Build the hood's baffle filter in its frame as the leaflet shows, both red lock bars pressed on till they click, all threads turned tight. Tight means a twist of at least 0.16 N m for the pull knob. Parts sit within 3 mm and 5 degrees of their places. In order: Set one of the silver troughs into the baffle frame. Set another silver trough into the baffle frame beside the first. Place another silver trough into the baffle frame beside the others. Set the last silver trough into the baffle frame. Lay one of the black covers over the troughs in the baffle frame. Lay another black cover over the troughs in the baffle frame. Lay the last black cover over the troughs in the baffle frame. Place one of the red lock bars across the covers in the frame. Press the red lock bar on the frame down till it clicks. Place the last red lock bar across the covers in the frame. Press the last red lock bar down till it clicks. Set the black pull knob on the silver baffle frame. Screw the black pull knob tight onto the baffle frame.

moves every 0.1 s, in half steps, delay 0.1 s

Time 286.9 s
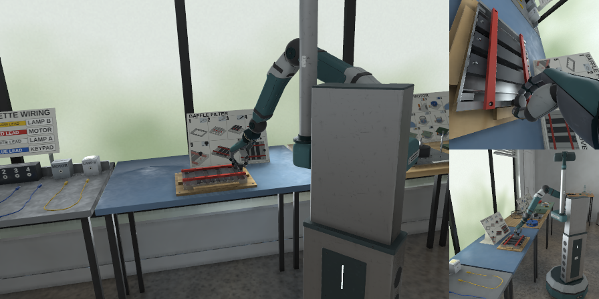C515 R511625627513597520415500552028t515525624i523569625m507568625e565503564

Rt500499500i500496500m500495500
Ri500498500m499500500
Rt501512497i499495499m499495498
Rt502525493i499490497m499489495
Rt503533488i498485495m500484493
R500498500498502501500t503531488i498484494
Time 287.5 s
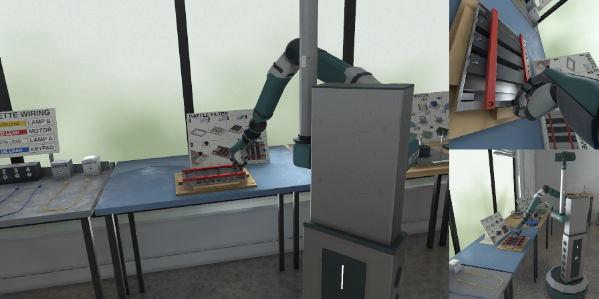C515 R511625627513597520415500552021t516528624i524565625m506564625e565503564

R500498500495508504500t503531488i498483494m499484493
R501500502491514508500
R501498502488520510500
R503498503486524511500
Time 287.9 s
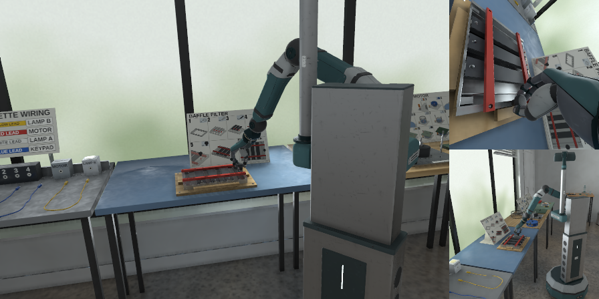C515 R511625627510598514420500560020t515528624i525564625m505563625e566503564

R503500503484528513500
R503500503484530515500
R503500503486530514500
R503500503487528516500t505532487
